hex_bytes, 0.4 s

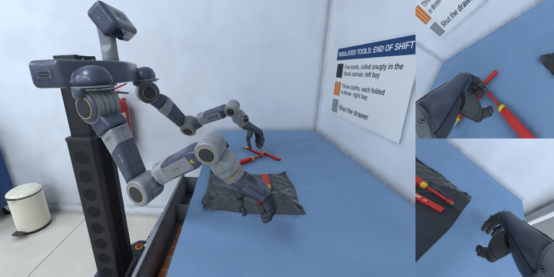R 117 390 533, 1 100 7, 99 0 -11, 36, tips 15 21 124, 21 72 125, 4 72 125, -13 72 122, -27 75 109. L 230 390 1074, 2 100 -4, -97 1 -24, 34, tips 15 -23 125, 21 -71 125, 4 -71 125, -13 -72 122, -27 -74 109. Base. Camera 1282, -1 30 95, 100 4 0

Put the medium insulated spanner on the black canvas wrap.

8058007FF8008008009EF80080080080080080080080080080080080080080080043E6F77E8807828602A57800800800800800800800800800800800800800800800800800800
